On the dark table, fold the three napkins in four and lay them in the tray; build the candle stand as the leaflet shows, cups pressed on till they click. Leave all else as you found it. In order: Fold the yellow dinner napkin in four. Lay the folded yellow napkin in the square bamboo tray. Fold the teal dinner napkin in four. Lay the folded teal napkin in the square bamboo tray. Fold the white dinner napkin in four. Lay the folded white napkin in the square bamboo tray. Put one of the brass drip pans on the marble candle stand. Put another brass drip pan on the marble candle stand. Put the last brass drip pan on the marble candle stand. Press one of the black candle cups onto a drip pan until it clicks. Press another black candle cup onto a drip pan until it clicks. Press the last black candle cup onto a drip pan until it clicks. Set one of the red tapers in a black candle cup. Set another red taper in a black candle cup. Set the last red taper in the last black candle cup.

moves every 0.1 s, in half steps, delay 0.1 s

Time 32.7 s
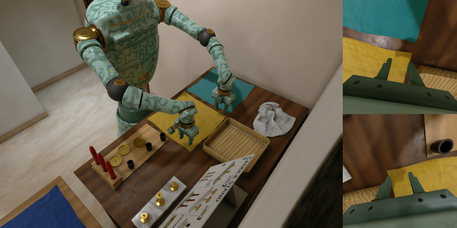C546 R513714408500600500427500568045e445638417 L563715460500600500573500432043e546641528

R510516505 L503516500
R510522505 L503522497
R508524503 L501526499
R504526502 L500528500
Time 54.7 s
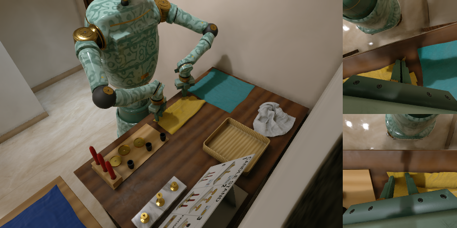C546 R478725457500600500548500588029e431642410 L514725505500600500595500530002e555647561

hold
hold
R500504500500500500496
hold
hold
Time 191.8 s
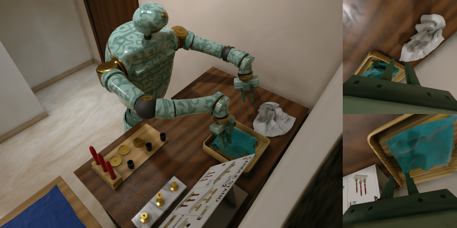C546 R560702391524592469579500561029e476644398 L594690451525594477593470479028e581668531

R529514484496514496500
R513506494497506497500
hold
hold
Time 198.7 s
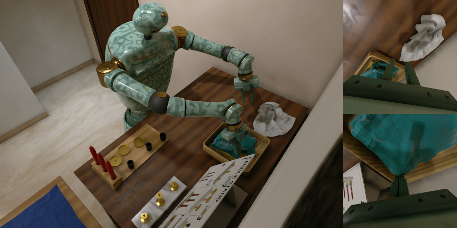C546 R571707385522590462586500551001e486650409 L594690452525594477593470479028e581668531

hold
R500490506499498499500
R499478511497496497500
R498462521494492497500
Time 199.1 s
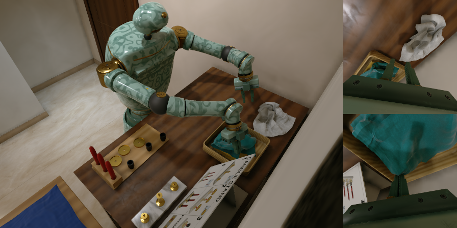C546 R571705386523589462586499551001e486649408 L594690451525594477593470479028e581668531

R497448527493488495500
R497440530492486494500
R497436530490484492500
R496434528490484492500
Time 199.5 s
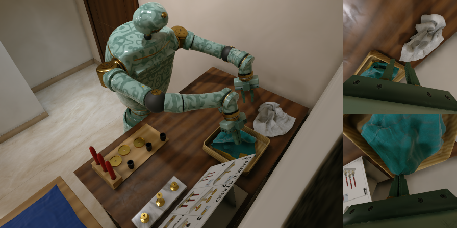C546 R570694391531586459581499559001e482643404 L594690451525594477593470479028e581668531

R496434525492484494500e482458489
R496434522492486494500
R495432521493488493500
R495434521493490493500
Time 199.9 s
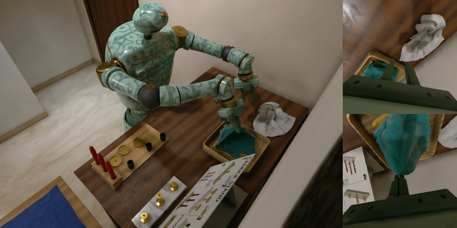C546 R569680397540581457574500568001e478634402 L594690452525594477593470479028e581668531

R496432520493490493500
R496432520493490493500
R495432518493490493500
R495430515493490493500
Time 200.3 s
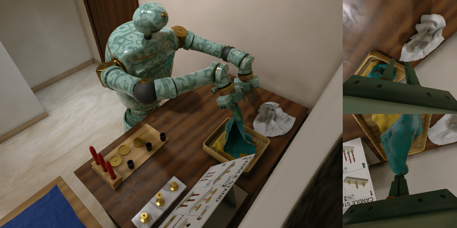C546 R569666401547577457568499573001e475627400 L594690451525594477593470479028e581668531

R497430514493490493500
R495432513493490493500
R495436513493490493500
R497452508495492494500
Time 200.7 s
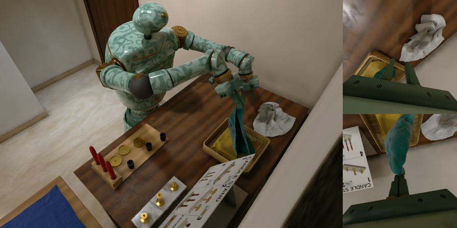C546 R568651404555572457563499578001e472621400 L594690451525594477593470479028e581668531

R497470506497496497500
R499484501499498499500
hold
hold
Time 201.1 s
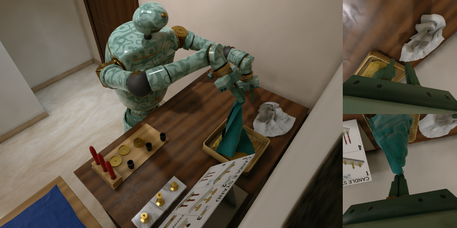C546 R567645405557570457560500580001e470618400 L594690452525594477593470479028e581668531

hold
hold
hold
R497500503
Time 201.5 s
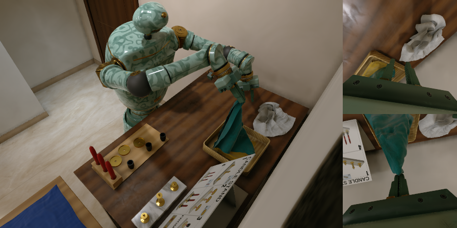C546 R568645405557570457560500580001e470618400 L594690451525594477593470479028e581668531

hold
hold
hold
hold
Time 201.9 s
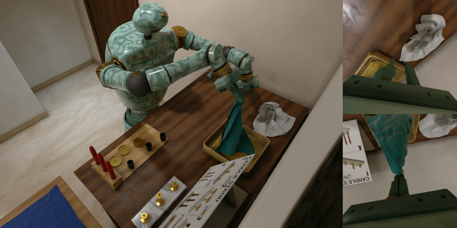C546 R567646405557570457560500580001e470618400 L594690451525594477593470479028e581668531

R499494501 L499494501
R497482503499500499500e497488503 L499482501e502468509
R497466503e495480507 L499466501499500499500e499440514
R496452504e497472511 L497452503e494428514
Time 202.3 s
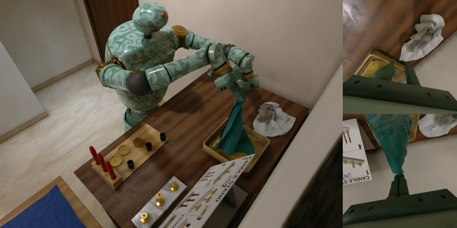C546 R567643405558569457560500580001e470617401 L594688451525594477593470479028e581665531

R496444504e497468514 L496444501e491426511
R497444500e497468514 L499444501e491428508
R500452500e498470513 L499450501e490438507
R500456500e498470513 L499454501e488446505
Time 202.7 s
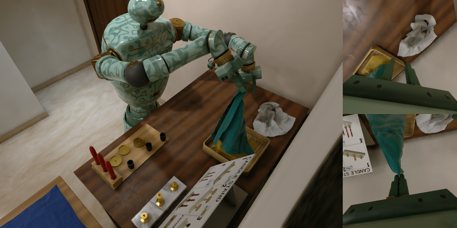C546 R567631405558569457560500580001e469610404 L593676452526594476593469479028e579649533

R499460501e497472511 L499460501e487452504
R499458501e498472513 L500456500e487448504
R500456500e498472513 L500456500e489448502
R500462500e499474511 L500460500e489452502
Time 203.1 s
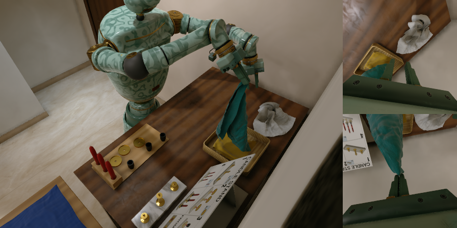C546 R567622405558569457560500580001e469604407 L594666452526594476593469479028e577637534

R500468500e501480510 L500466500e489456502
R501472499e501484510 L500474500e489460502
R500486497e503498506 L499486501e491474502
R500498497e504506502 L500496500
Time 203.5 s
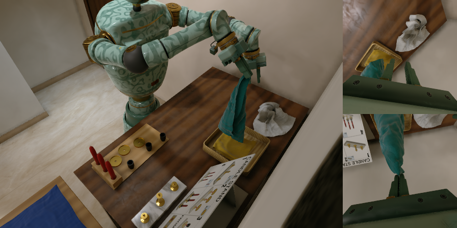C546 R567615405558569457560500580001e469599409 L594660452526594476593469479028e574627535

Re503504500
hold
hold
hold
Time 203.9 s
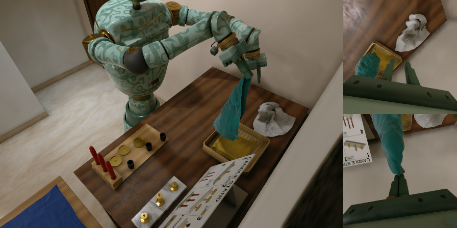C546 R568616405558569457560500580001e469600409 L594660451526594477593469479028e574626535

hold
L499498501501500501500
hold
hold
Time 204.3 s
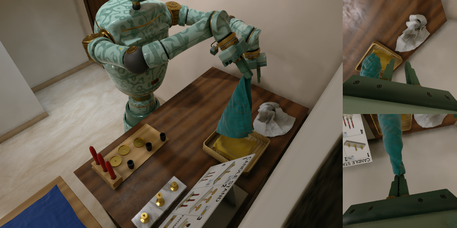C546 R567616405558569457560500580001e469600409 L594660452525594477593470479028e574626535

hold
hold
hold
hold
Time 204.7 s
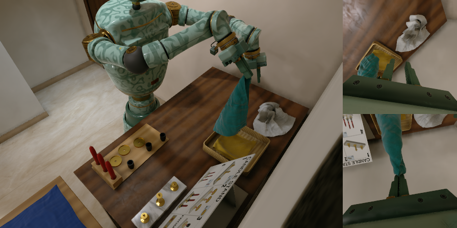C546 R567616405558569457560500580001e469600409 L594660452525594477593470479028e574626534

hold
hold
hold
hold
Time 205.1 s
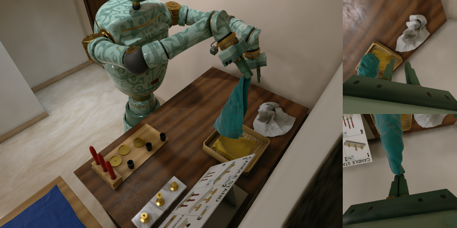C546 R567616405558569457560500580001e469600409 L594660452525594477593470479028e574626534

hold
hold
hold
hold
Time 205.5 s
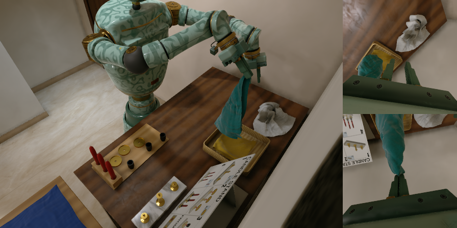C546 R567616405558569457560500580001e469600409 L594660452525594477593470479028e574626534

hold
hold
R499498501501500501500
hold
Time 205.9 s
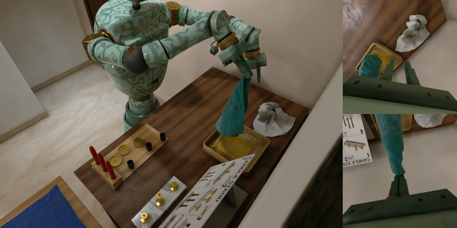C546 R567616405558569457560500580001e469600409 L594660452525594477593470479028e574626534

hold
hold
hold
hold
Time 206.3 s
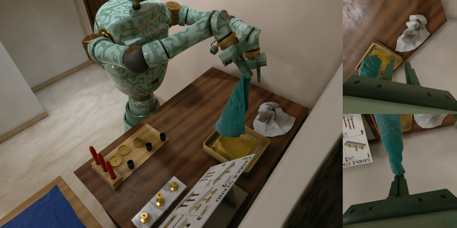C546 R567616405557570457560500580001e469600409 L594660452525594477593470479028e574626534

hold
hold
hold
hold
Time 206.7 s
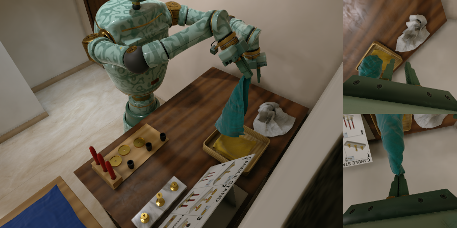C546 R567616405557570457560500580001e469600409 L594660452525594477593470479028e574626534

hold
hold
hold
hold
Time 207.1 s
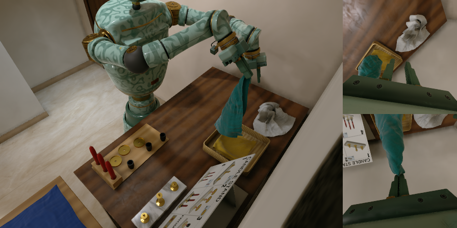C546 R567616405557570457560500580001e469600409 L594660452525594477593470479028e574626534

hold
hold
hold
R496488504499496499500 L496500501497500500500
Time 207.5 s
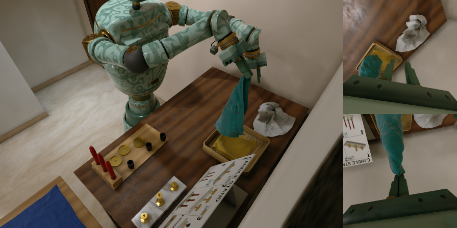C546 R567616405557570457560500580001e469600409 L594660452525594477593470479028e574626534

R491474505499492499500 L491502502496502501503
R485454508497488497500 L487502506494506503500
R481438512499482496500 L481502509491510505500
R477438516499480496500 L478504512490510507500
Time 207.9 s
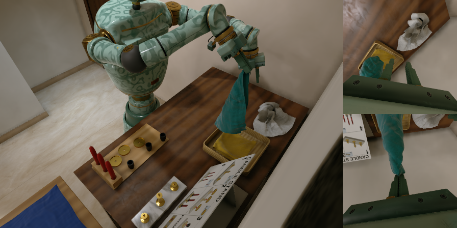C546 R565609406561568460554500584001e467598408 L592661452523593473593470477031e574627537

R472448517497478497500 L477506510490510507500
R472468517494476503500 L477504510490512507500
R469484517493474507500 L477504510491512505503
R469494520491472511500 L477504510491510505500
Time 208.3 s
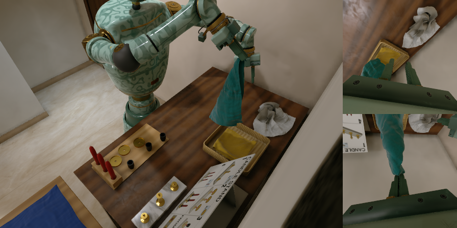C546 R560600410567567469539503592001e462595405 L587662455516592464592473472032e575630543

R468496521490472512500 L477506510490510507500
R466496523488472514500 L478506512490510507500
R465498524489472515500 L475504512490512507500
R462498524489472515500 L475504512491512508500
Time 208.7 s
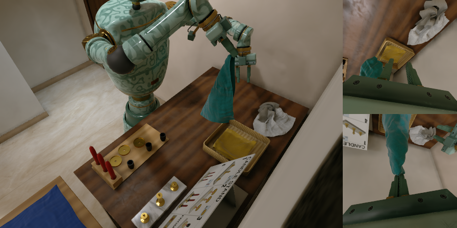C546 R553599414566572478518513597001e458595402 L582663457509590457591475467034e575633550

R462498524489470515500 L477504510490510507500
R464500522489470515500 L477504510491510505500
R464500522488472514500 L478504512491510505503
R462498524488472514500 L477504513490512507500
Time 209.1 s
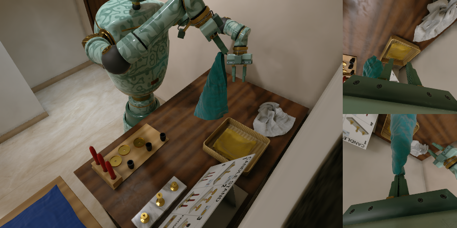C546 R545599419562577486495522597001e454593400 L577664459501587450589476461034e574636556

R462498524489472515500 L475504512490512507500
R465500521489472515500 L477504510490510507500
R467500520489472515500 L477504510490510507500
R468500518491470514500 L477504513490512507500
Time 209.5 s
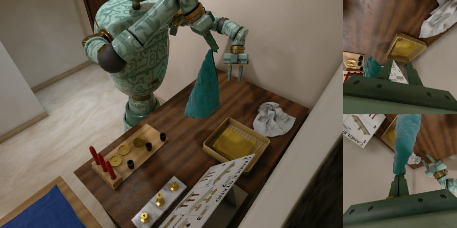C546 R537599424555583491472529592001e452592400 L572665462493582444587477456037e573639562

R469500520491470511500 L475504512490512507503
R471500518494470508500 L475504512491510505500
R472500517497468506500 L475504512491510505500
R472502517498468504500 L477504513490510507500
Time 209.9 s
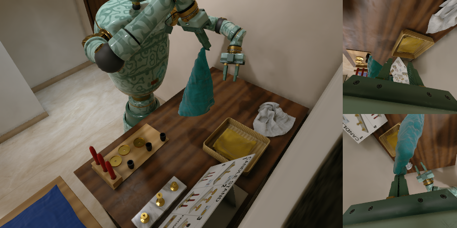C546 R531600428550586498450531581001e450591399 L567666464484578439584478450040e572642567

R472502517498466504500 L475504512490512507500
R472504517498466507500 L478504512490512507500
R474504516500468506500 L477504513490510507500
R474506516498468504500 L475504512490510507500
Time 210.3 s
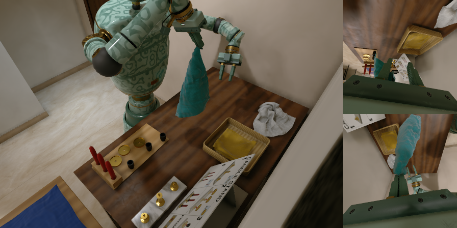C546 R525600431546588509430529566001e448593397 L562667467475572435581478445040e570644572

R474506516498466504500 L475502512491512505503
R475506514500466506500 L477502513491512505500
R474508513498468504500e503518497 L477504513490510507500
R474508513498468504500e502516496 L477504513490510507500
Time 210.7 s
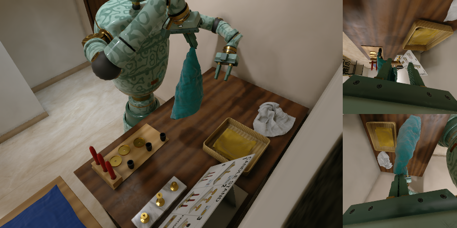C546 R519602434539590519415527546001e447596396 L557668469467566432577477440043e568645577

R477508513498466504500 L477504513490510507500
R478506512498468504500 L475504512491512505500
R480508513498470504500 L480502513491510505500
R485506511498478504500 L485500513493508504500
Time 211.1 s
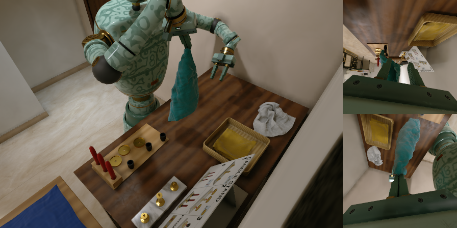C546 R514604436531591527406525524001e447598395 L552669471459559431573476436043e566648581

R492502510498486504500 L492502512496504504500
R498500510 L498500510497502503500
hold
hold
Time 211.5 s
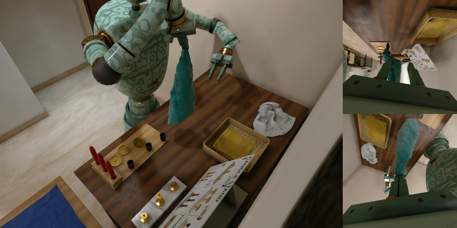C546 R512605436526592529404523515001e447599395 L550669472455556431571476434043e565648582

hold
hold
R502496511
R505496514
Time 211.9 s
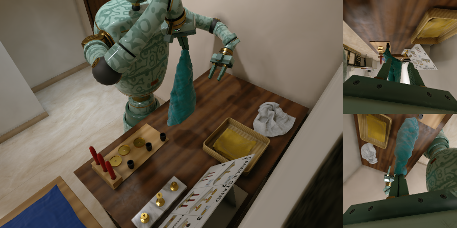C546 R512605436526592529404523515001e447599395 L550669472455556431571476434043e565648582

R505496517
R505496517
hold
hold
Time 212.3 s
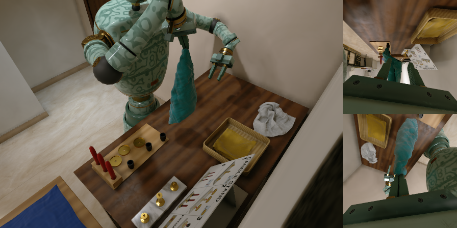C546 R513605438526592529404523515001e448598396 L550669472455556431571476434043e565648582

R504496510500498500500
hold
hold
hold
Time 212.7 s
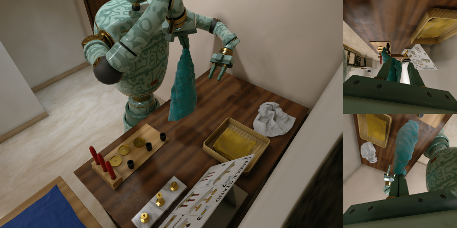C546 R513605438526592530404523515001e448599396 L550669472455556431572476434043e565648582

hold
hold
hold
hold
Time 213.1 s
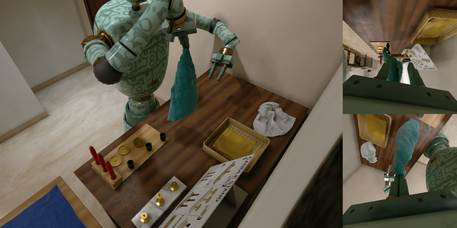C546 R513605438526592530404523515001e448599396 L550669472455556431572476434043e565648582

L504500502502498496500
L506502492502496490500
L507502475505496485500
L508506458508494479500
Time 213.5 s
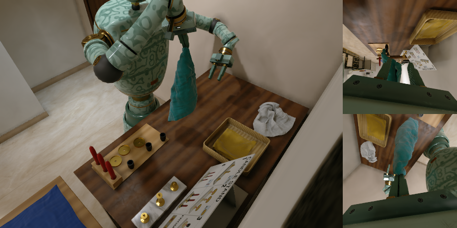C546 R513604440526592529404523514001e449599396 L550669471460559430572473436043e565649581

L507504448508492473500
L504502448508490471500
L505500452507490472500
L506500454507490475500
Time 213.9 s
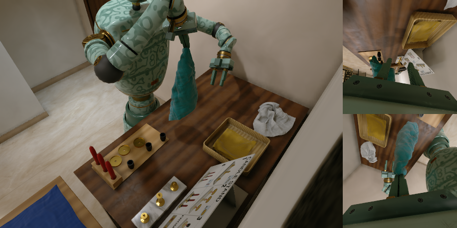C546 R513605439526592529404523514001e448599396 L552670460476570433569463437043e568650569

L506500465505494482500
L502498479503496486500
L500498492
hold
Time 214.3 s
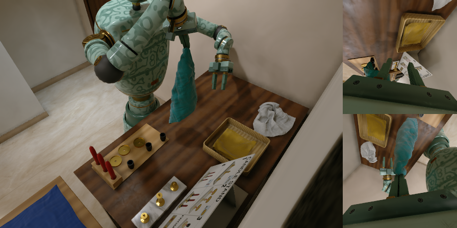C546 R513605439526592529404523514001e448599396 L553670453488574434566457439043e570650559

hold
hold
hold
L499500501
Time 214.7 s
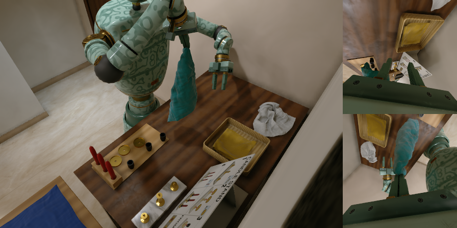C546 R513605439526592529404523514001e448599396 L553670453488574434566457439043e570650558

hold
hold
hold
hold
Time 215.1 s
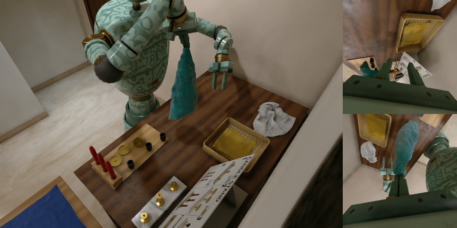C546 R513605439526592529404523514001e448599396 L553670453488574434566457439043e570650558

hold
hold
hold
hold
